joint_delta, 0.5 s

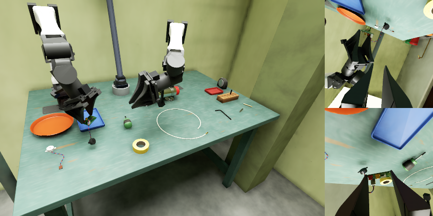R joints 4 -10 120 50 68 -35, 327 -242 804, 27 39 -88, -69 71 10, 49. L joints 33 24 91 9 34 -18, 409 -85 872, -6 -95 -31, 98 -1 -18, 24. Camera 922 -287 1199, -72 46 -52, 49 87 9

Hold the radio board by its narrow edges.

R431464493612360264495 L564526516389418493501
